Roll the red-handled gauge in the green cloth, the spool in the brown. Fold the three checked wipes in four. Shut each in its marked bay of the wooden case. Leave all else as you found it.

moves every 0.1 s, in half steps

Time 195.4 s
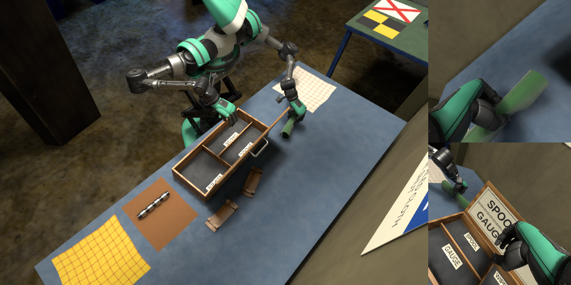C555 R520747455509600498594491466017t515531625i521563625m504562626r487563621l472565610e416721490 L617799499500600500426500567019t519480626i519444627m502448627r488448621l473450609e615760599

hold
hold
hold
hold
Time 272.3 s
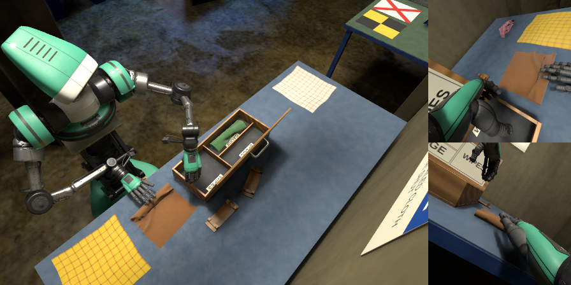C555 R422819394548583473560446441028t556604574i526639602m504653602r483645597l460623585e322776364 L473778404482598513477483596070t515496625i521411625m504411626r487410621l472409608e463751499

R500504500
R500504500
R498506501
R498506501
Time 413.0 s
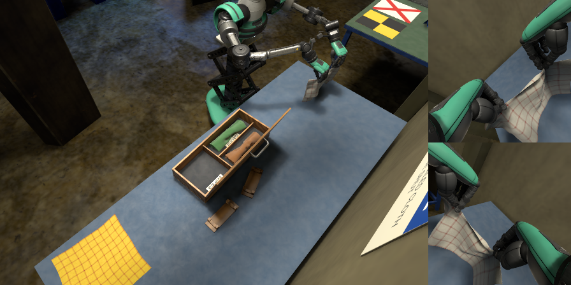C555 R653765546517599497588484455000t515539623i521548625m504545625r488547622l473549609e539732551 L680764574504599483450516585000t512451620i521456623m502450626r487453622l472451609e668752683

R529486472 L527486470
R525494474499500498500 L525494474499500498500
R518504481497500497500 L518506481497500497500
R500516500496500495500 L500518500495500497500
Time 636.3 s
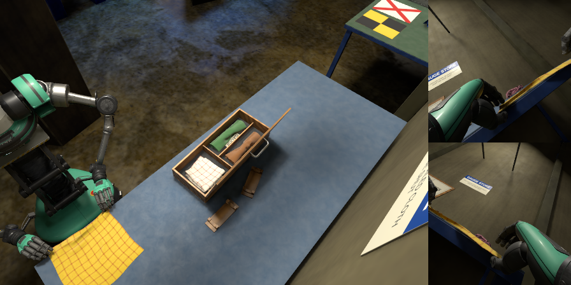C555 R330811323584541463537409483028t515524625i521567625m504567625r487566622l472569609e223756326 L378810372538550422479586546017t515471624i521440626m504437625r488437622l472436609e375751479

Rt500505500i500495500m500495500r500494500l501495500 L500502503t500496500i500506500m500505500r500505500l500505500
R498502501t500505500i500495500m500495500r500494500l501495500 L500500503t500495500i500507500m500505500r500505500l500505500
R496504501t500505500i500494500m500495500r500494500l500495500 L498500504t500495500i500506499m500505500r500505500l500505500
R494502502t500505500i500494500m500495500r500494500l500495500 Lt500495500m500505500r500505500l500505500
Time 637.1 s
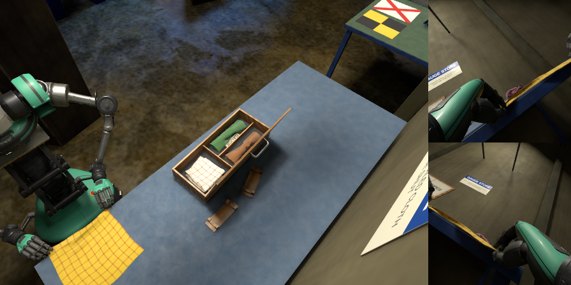C555 R328812324584541463537409483004t516536625i521554626m504555625r487551622l472557609e223756326 L377811373538550422479586546000t515462625i521450625m504449626r487449622l472448609e375751480

Rt499505500i500494499m500495500l500495500 Lt500491499m500505499
Rt500506500i500494499m500494500r500499500l500495500 Li500501500m500502499
Rt500507500m500493499l500495500 Lt503481493i498508497m501506497
Rt500509499 Lt505465484i497518491m502512494
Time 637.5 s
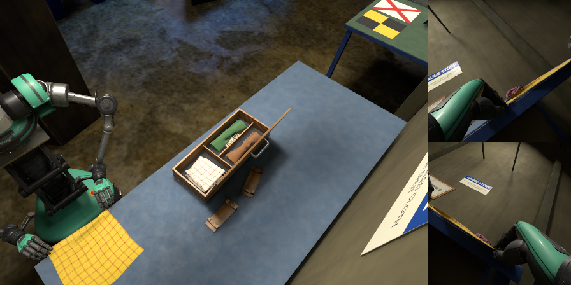C555 R328812324584540463537409483000t515537626i522550625m504553628r487549622l472551609e223756326 L377811373538550422479586546000t514458625i521450625m503449626r487453622l472451609e375751480

Rt501514496i499494498m500494497r501498499 Lt506459479i497522489m502514493
Rt503529488i498485494m501489494r501497499 L500500500t505466484i498519491m500513494
Rt505542477i497478489m502485491r501496498 Lt504472487i497516492m498512494
Lt505479491i498514494m501510495
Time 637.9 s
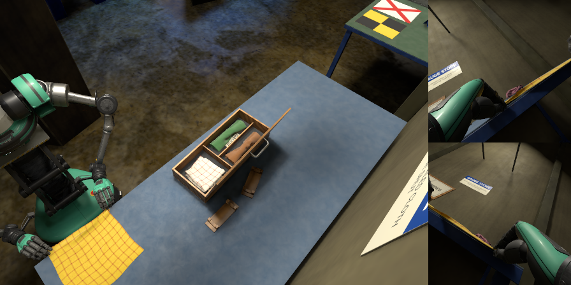C555 R328812324584540463536408483000t513541625i519549625m502553627r488547621l472549609e223756326 L377810373538550422479586546000t513454624i522451625m504449627r487453622l472451609e375751480

Rt506535483i500481491m503486493 Lt504480492i498513495
Rt505529486i499483492m504488495
Rt505523489i498486493m503489495r500499500 Lt504480492
Rt504518493i499488495m499490495r500500501 Lt503486495i496507497m501509496
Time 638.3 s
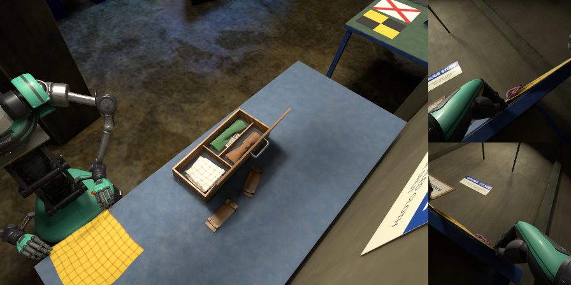C555 R328812324584540463536408483000t513544624i522549625m505553627r488546621l472549609e223756326 L377811373538550422479586546000t514452624i525454624m504449627r487453622l472451609e375751480

Rt503512496i498492497m500492496 Lt502492497i496504498m500508496
Rt502507498i496496498m500493497 Lt502494498i496503499m500507497
Ri497495498 Li498505498
hold
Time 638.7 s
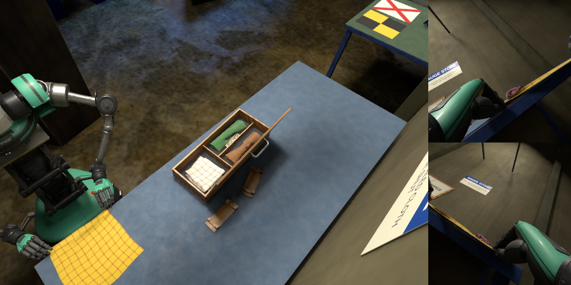C555 R328812324584540463536408483000t512543625i521548625m503553627r488547622l472549609e223756326 L377810373538550422479586546000t512453624i521453625m503449628r487453622l472451609e375751480

Lt504491497m501507496
R502498499 L500498500t504490497i499506498
R502494499501500502500 L502494499t504489496i499507497m502508496
R501484502501500504500t503509497 L502484499501500502500t504488496
R501474502502500506500t504510497i499494498m501493497 L502472499503500503500t504487495i498508497e506480508
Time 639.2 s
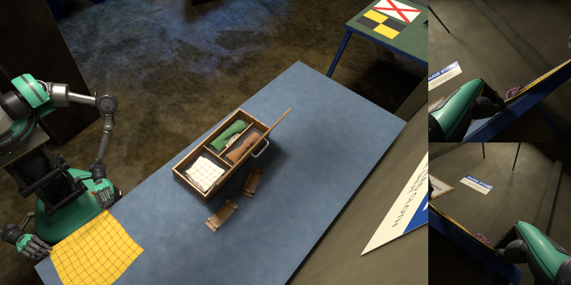C555 R328811324583542463538409483000t512543625i521548625m503553627r488547622l472549609e222755326 L378809373537551422478586546000t513452624i522453625m504448628r487453622l472451609e375751481

R501464502503500507500t504511496i499493497m501492496 L500464497504500502500t504486495m501509496e506474511
R500460500503500507500t504512496r500499499 L500462497504500502500t504485494i498509496m501510495e506474513
R500460500503500507500t504513495i499492496 L500462497504500502500t504484494i499510496
R501466502503500507500t504514495i499491496 L500468497t505483493
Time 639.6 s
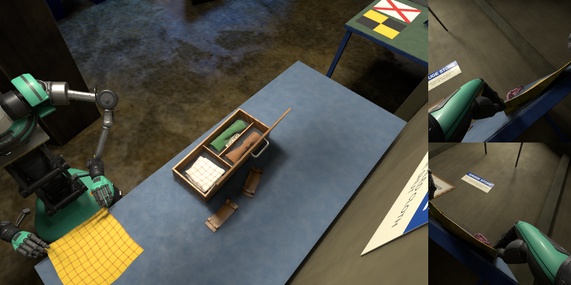C555 R328803324581547464543412480000t512543624i521549625m504552627r488546621l472549609e217750325 L378802372536554424477584548000t512452624i522453624m504448628r487453622l472451609e376745483

R501474502502500506500t504515494i499490496m501491496 L502474496503500500500t505482492i498510495m501511494
R500484500t504516494 L502482499t504481492
R500492500501500502500t504518493i498489495 Lt504480492i496510496
R500496500m501490495 Lt504479491m500512494
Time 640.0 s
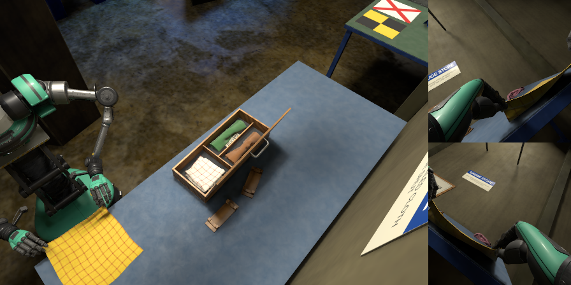C555 R328800324579550465545413479000t513543624i523548625m504552627r488545621l472549609e215748324 L378798372536555425477584549000t514451624i524456623m504448628r487453622l472451609e376743485

Rt504520492i497489495 Lt504478490
Rt504521491i497488495 Li495509495m501513493
Rt504522491 Lt504480490i494510495
Rt505523490i496487494m501489494r500499500 Li495511495
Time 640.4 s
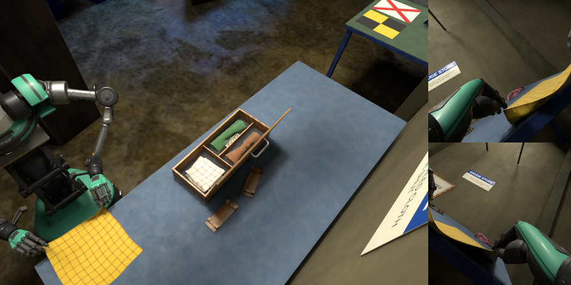C555 R328800324579550465545413479000t513543624i525546624m504552627r488545621l472549609e215747324 L378798372536555425477584549000t514444621i523454624m504457624r487453622l472451609e376744485

Rt504524489 Lt505482490i496513494
Rt505525489 Lt504482490
Rt505526488 Lt505481489i496517491m501504498
Ri494488494m500488494r500499499 Lt502514504i499498500m500490504r500496500l500496500
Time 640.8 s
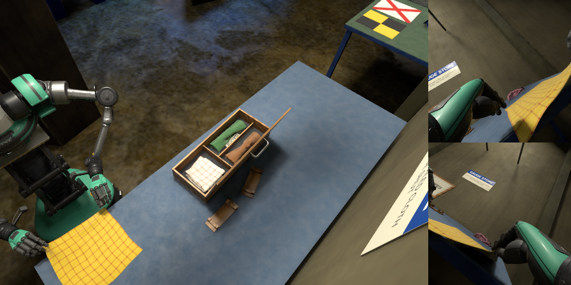C555 R328800324579550465545413479000t513544624i525546624m504553627r488545621l472549609e215747324 L378798372536555425477584549000t512443621i521452625m504460621r487453622l472451609e376744485

Rt505527487i494487494
Rt505528486i494486493m501487493 Lm499489504
Rt506529486 Lt502502501i500503499m499492504r500499500
Rt506530485i496484492 Lt501500499i500504499m499492503
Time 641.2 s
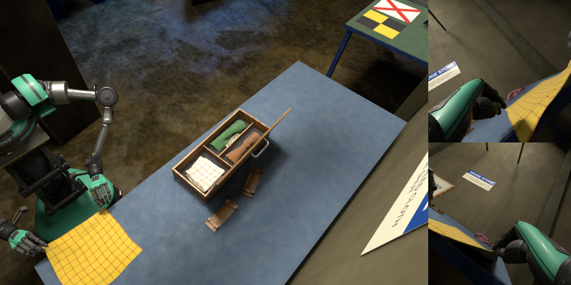C555 R328800324579550465545413479000t512545624i522547625m502552627r488544620l472549609e215747324 L378798372536555425477584549000t513444620i521453624m505459619r487449622l472447609e376744485

Rt506530484i496483491 Lt500506501i501501500m498491504
Rt507531483m503487493 Lt500512504i501497501m498490505
Rt507532483i497481491m503486493 Lt499511504
Rt507532482r500499500 Lt499510505i501497500
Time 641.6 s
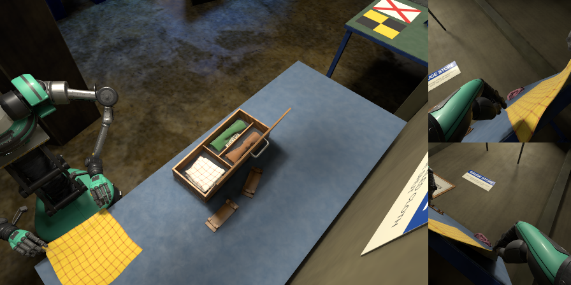C555 R328800324579550465545413479000t512546624i522548625m502552627r488544620l472549609e215747324 L378798372536555425477584549000t514444619i523453624m505459619r487449622l472447609e376744485

Rt507533481i497480489 Lt498510504i502498500m497490505
Rt508534480i497480489m502485492
Rt508535480i497479489 Li502497501m497491505
Rt508535479m502484491r501500500 Li501497502
Rt508536478i497478488 Lt497510503i501497502
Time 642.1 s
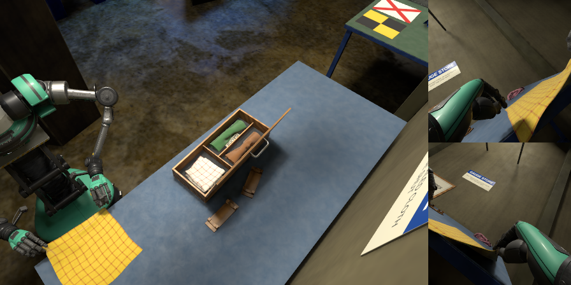C555 R328800324579550465545413479000t512546623i521548625m502553628r488543620l472549609e215747324 L378798372536555425477584549000t514444619i524453624m504457620r487449622l472447609e376744485

Li501498502
Lt496510503i501498501
Li502498501
Lt496512504i501498501
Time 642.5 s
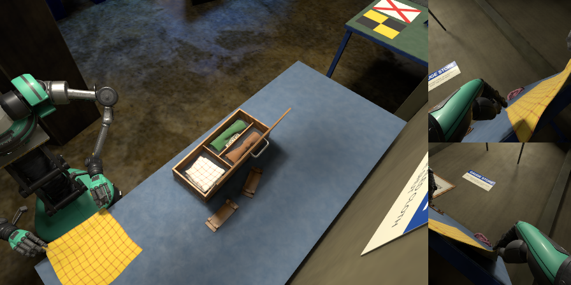C555 R328800324579550465545413479000t512546623i521548625m502553627r489543620l472549609e215747324 L378798372536555425477584549000t514444619i526451625m504457620r487449622l472447609e376744485

hold
Li501498500
hold
Lt495511504i501498500
Lt495511504i501497500
Li501497499
Lt495511504i502497499
hold
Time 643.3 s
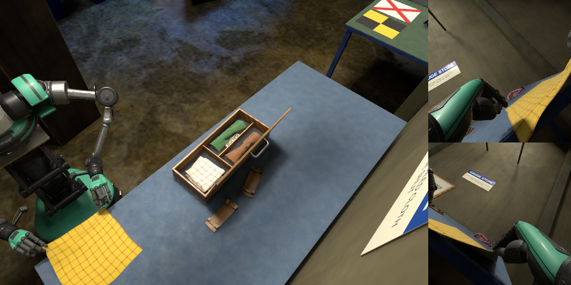C555 R328800324579550465545413479000t512546623i521548625m502553627r489543620l472549609e215747324 L378798372536555425477584549000t514445620i526451624m504457620r487449622l472447609e376744485

Lt495509504i502498500
hold
L498500501t494511503i500499500m498491504r500498500l500497500
L495500504t494522504i501489502m497482505r500492501l499492501
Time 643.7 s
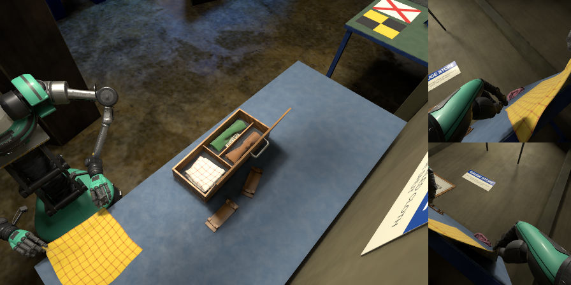C555 R328800324579550465545413479000t512546623i521548625m502553627r489543620l472549609e215747324 L378798372536555425477584549000t515446621i528449624m503455621r487449622l472447609e376744485

L491502508497500500500t494531504i500477502m496472505r499481502l499478501
L484506513496500498500t495534504i501478501m498471504r499481500
L480510516493500498500t499523500i499482499m500482500r500486499l501483499
L478510520492500496500t502512499i498491499m501491499r501495498l501492499
